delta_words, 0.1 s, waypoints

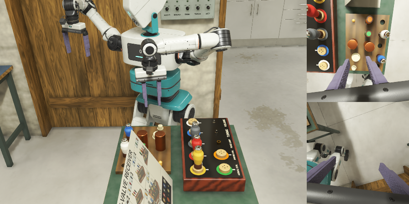R -443 578 1598, 0 100 0, -87 0 49, 128. L -34 675 1172, 1 100 0, -99 1 -14, 48. Base. Camera 1724, -2 50 87, 100 5 0

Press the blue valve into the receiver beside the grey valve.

R away 1 tipaway 0 L left 89 down 29 away 39 ccw 15 tipleft 1
